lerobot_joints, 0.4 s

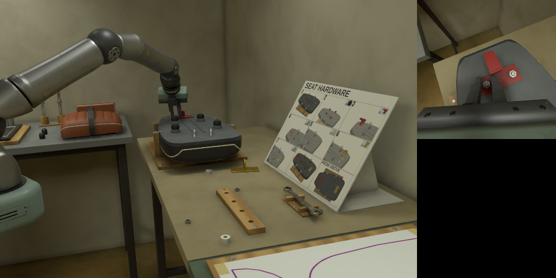R joints 8 60 33 57 -16 42 -28, 807 154 121, 40 33 -86, 65 -76 1, 18. Torso joints 508. Base. Camera -273 -1050 418, 70 67 -25, 68 -73 -4
{"j1.pos": 7.9, "j2.pos": 60.0, "j3.pos": 33.0, "j4.pos": 56.7, "j5.pos": -15.6, "j6.pos": 41.7, "j7.pos": -27.7, "grip.pos": 16, "t1.pos": 507.8, "forward.pos": 0.0, "left.pos": 0.0, "turn_left.pos": 0.0}

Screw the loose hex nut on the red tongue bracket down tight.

{"j1.pos": 8.6, "j2.pos": 60.7, "j3.pos": 34.5, "j4.pos": 55.9, "j5.pos": -16.3, "j6.pos": 42.9, "j7.pos": -28.7, "grip.pos": 0, "t1.pos": 508.7, "forward.pos": 0.1, "left.pos": -0.1, "turn_left.pos": 0.0}
